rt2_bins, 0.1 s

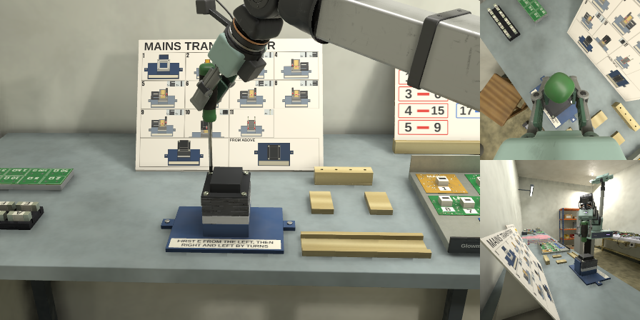R 674 -571 236, 50 -37 -79, -58 -81 1, 33. Base. Camera 566 285 505, 6 -91 -41, -100 -6 -2

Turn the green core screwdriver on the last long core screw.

0 129 128 128 128 128 99 184 128 128 128
